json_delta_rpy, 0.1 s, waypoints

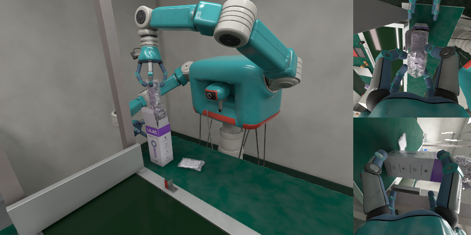R 481 -79 92, -24 95 -21, 65 32 69, 122, tips 0 -68 123, 67 0 123, 0 67 123, -67 0 123. L 471 6 330, 12 7 -99, -47 -87 -12, 49, tips 0 41 123, 21 0 120, 0 -21 120, -36 0 123. Base. Camera 769 593 435, -53 -78 -35, -81 58 -7

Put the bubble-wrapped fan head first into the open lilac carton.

{"right": {"position": {"x": -0.1, "y": 0.4, "z": 0.4}, "grip": 0.96, "thumb": {"thumb_x": 0.0, "thumb_y": -0.1, "thumb_z": 0.1}, "index": {"index_x": 0.8, "index_y": 0.0, "index_z": 0.0}, "middle": {"middle_x": 0.0, "middle_y": 0.8, "middle_z": 0.0}, "ring": {"ring_x": -0.8, "ring_y": 0.0, "ring_z": 0.0}}, "left": {"position": {"x": 0.5, "y": 0.8, "z": -26.5}, "rotation": {"roll": -0.5, "pitch": 0.4, "yaw": -0.5}, "grip": 0.27, "thumb": {"thumb_x": 0.0, "thumb_y": -14.7, "thumb_z": -3.1}, "index": {"index_x": -1.2, "index_y": 4.0, "index_z": -0.3}, "middle": {"middle_x": -3.0, "middle_y": 4.4, "middle_z": -2.0}, "ring": {"ring_x": 18.0, "ring_y": 4.0, "ring_z": -5.0}}, "base": {"forward": 0.3, "left": -0.1, "turn_left": 0.1}}
